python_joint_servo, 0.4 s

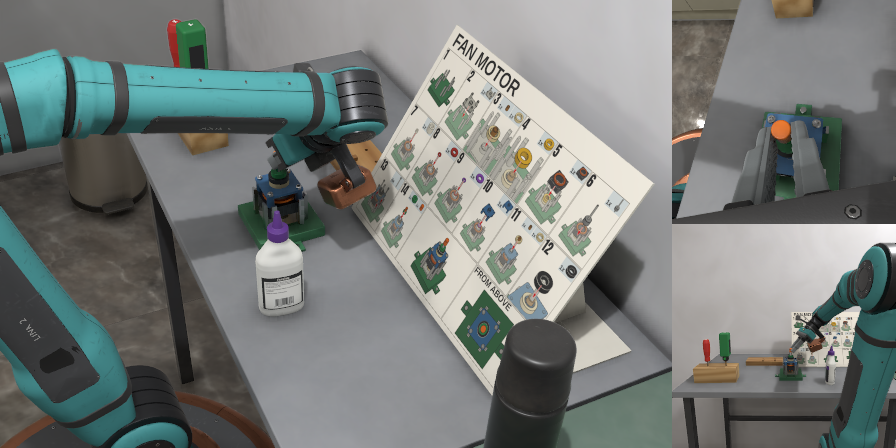R joints 14 -23 129 42 89 67, 399 69 137, -2 69 -72, 100 4 0, 14. Camera -248 -828 889, 50 60 -62, 77 -64 0
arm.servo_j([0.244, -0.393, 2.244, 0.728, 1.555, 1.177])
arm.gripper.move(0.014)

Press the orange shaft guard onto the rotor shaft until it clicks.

arm.servo_j([0.244, -0.387, 2.261, 0.728, 1.537, 1.162])
arm.gripper.move(0.000)
